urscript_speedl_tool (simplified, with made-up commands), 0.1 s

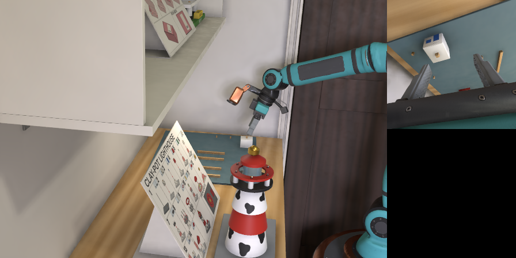R 252 695 1772, -36 93 6, -20 -1 -98, 74. Camera 1557, 1 37 93, 100 -3 0

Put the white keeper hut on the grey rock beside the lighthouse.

speedl(in_tool([0.014, -0.047, 0.048, 0.01, -0.03, -0.13]), a=5)
rq_move(83)
